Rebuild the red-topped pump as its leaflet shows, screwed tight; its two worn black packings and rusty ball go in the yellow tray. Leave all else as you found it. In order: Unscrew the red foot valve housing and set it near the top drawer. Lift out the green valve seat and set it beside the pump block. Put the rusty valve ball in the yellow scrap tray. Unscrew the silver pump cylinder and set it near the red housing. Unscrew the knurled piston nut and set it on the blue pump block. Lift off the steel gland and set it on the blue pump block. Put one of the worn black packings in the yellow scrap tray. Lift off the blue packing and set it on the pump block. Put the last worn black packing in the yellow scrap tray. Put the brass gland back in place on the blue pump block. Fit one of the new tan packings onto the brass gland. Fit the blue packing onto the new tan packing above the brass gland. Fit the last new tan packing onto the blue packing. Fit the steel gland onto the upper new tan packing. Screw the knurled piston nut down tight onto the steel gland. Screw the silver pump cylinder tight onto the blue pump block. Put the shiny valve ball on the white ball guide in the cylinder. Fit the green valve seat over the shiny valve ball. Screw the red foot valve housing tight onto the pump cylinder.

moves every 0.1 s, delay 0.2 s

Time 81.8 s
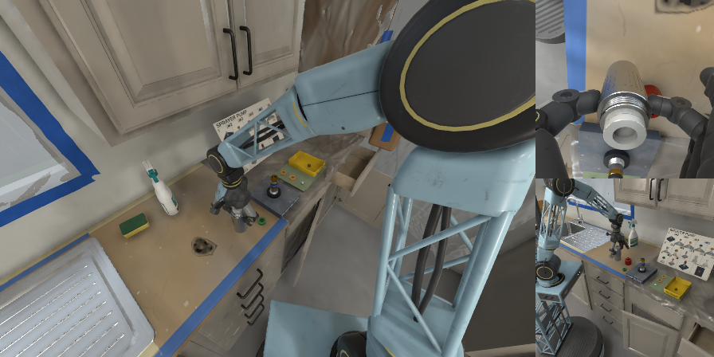C544 R473650353500600500423500564045t500464661i530595676m500532660r470608670e542509296 E510544

R495518491500513500500t500516493m500474488
R499509497t500504498m500493498
R500504499t500500501m500500501
R500503500500500500500t500501501
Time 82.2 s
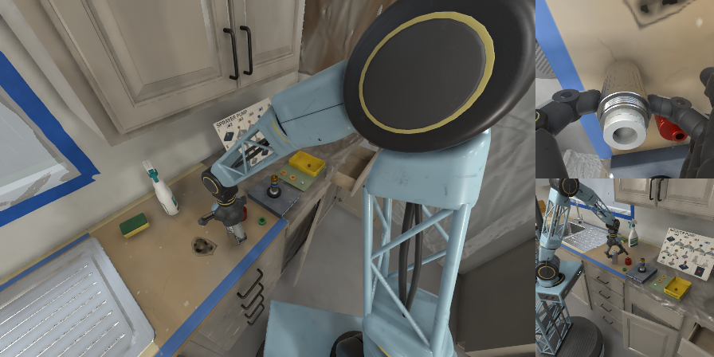C543 R469660347500600500445500583046t500463660i530595676m500531660r470608670e537511298 E510544

Rt500501502m500501501
Rt500501503
Rt500497507m500503501
Rt500493510i500512494m500510511r500507495
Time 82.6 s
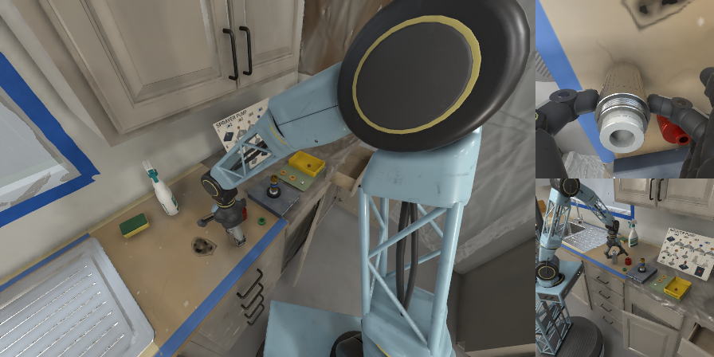C543 R469660347500600500445500584050t500460663i530595676m500534661r470608670e537511299 E510544

Rt500495508i500520489m500512513r500511491
Ri500520488m500506508r500510492
Rt500500501i500516489m500500501r500509493
R501498500t500502497i500511491m500497499r500508493
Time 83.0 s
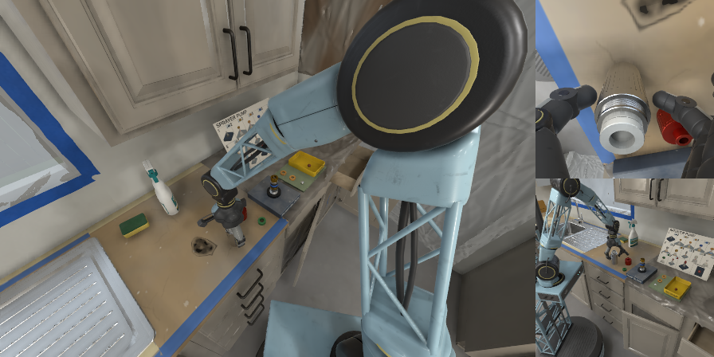C543 R469660347500600500445500583068t500454673i530612667m500545673r470614666e537511299 E510544

R501493500i500508494r500509493
R500485500i500505496r500505496
R500473500t500500499r500505496
R500463501500501500500t500502496m500498497r500504496
